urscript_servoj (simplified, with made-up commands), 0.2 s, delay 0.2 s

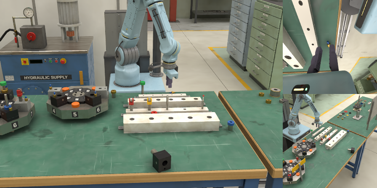R joints -31 16 11 137 -13 33 -67, 308 209 58, -3 -1 -100, -97 -22 3, 21. Torso joints 481. Base. Camera 1801 0 655, -92 4 -40, 5 100 0
servoj([-0.5347, 0.2874, 0.1834, 2.3903, -0.2300, 0.5829, -1.1617])
rq_move(181)
set_torso([0.481])
set_base([0.000, 0.000, 0.0000])

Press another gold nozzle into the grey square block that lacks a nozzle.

servoj([-0.5874, 0.3030, 0.1910, 2.3935, -0.2698, 0.5422, -1.1320])
